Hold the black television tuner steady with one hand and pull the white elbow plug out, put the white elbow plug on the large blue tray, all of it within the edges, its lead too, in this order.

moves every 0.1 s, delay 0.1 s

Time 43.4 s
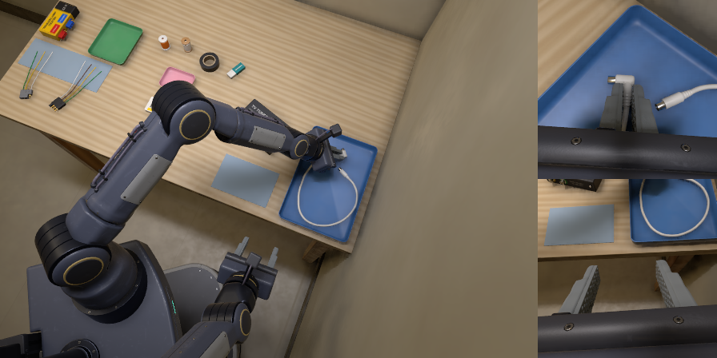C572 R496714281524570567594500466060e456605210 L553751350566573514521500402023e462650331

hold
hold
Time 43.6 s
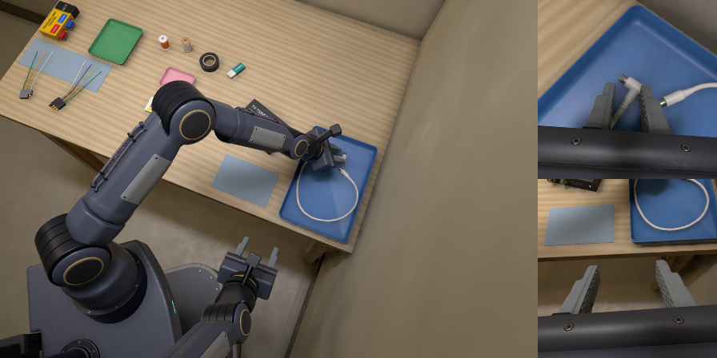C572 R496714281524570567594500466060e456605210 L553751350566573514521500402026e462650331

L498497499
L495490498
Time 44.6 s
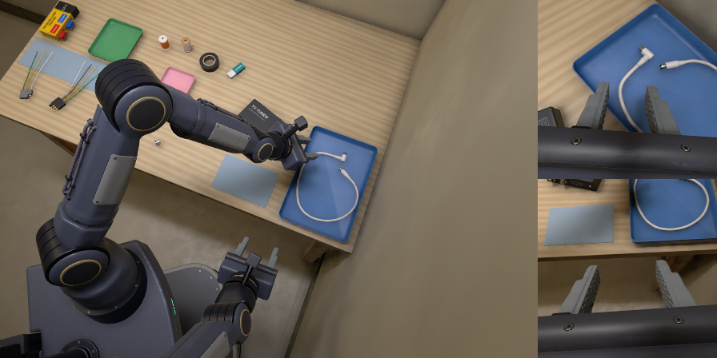C572 R496714281524570567594500466060e456605210 L525731348563572529542500409053e446622323

R499499499 L442495500501484500500
L442501502500484500500
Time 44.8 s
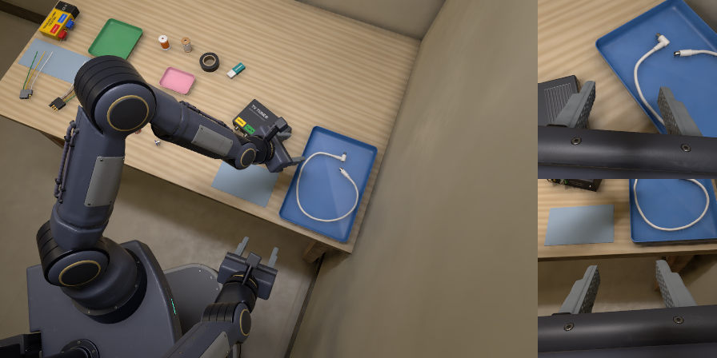C572 R496714281524570567594500466060e456605210 L513730348560572536552500414069e442618321

L441506503500483499500
L443513507501483499500
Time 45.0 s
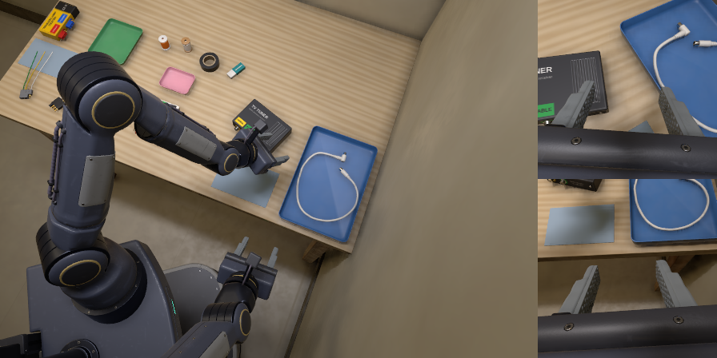C572 R496714281524570567594500466060e456605210 L501731349555571543562500421069e438617322

L449519510501485500500
L459527513501489500500e497521526
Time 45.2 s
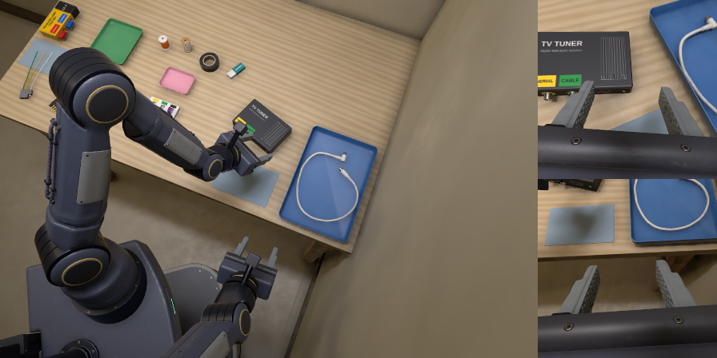C572 R496714281524570567594500466060e456605210 L490735351550571550570500429069e437619325

L473528515500493500500e494528532
L486525513500496500500e494528529
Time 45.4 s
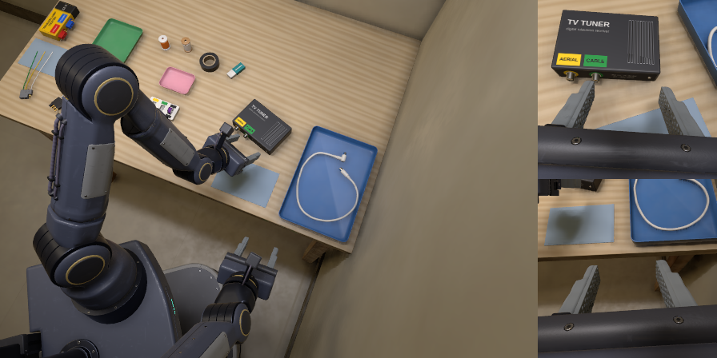C572 R496714281524570567594500466060e456605210 L484741354548571552574500433069e435624332

L497517509e496521520
L501509504e498513511
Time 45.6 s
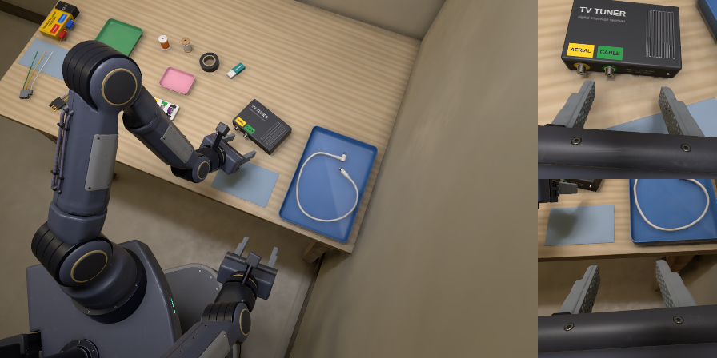C572 R496714281524570567594500466060e456605210 L483745357547571553575500434069e434629336

L500502501
hold
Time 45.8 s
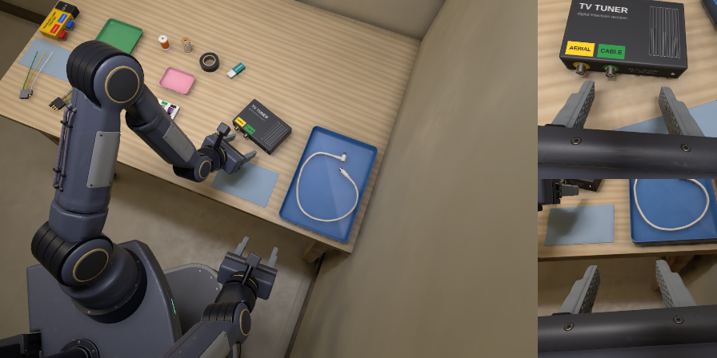C572 R496714281524570567594500466060e456605210 L483746357547571553575500433069e434630337

hold
L503505503
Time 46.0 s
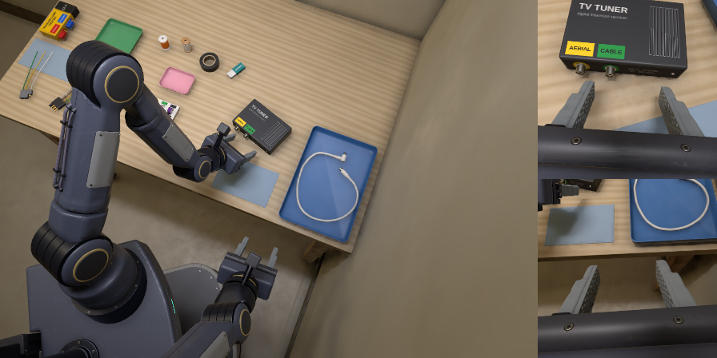C572 R496714281524570567594500466060e456605210 L483746357547571553575500433069e434630337

L508510507
L510511510
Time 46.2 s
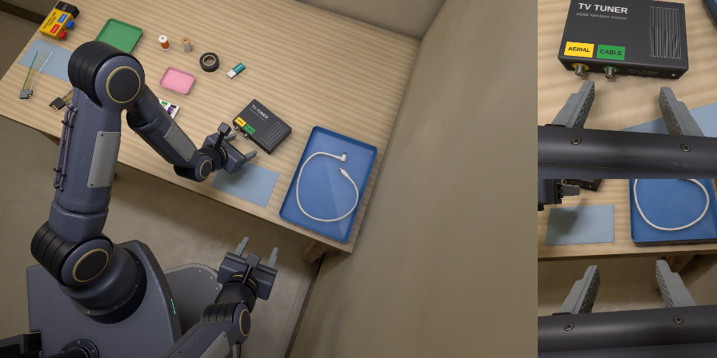C572 R496714281524570567594500466060e456605210 L485748359547571553575500433069e435632338

L510506511
L509503511
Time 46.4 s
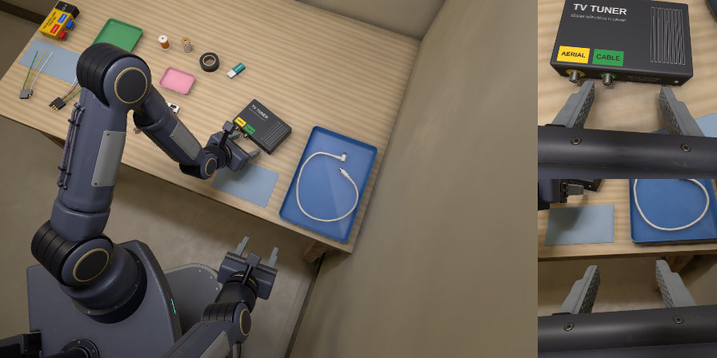C572 R496714281524570567594500466060e456605210 L487750361547571553575500433069e437634339

L509500512
L512500516
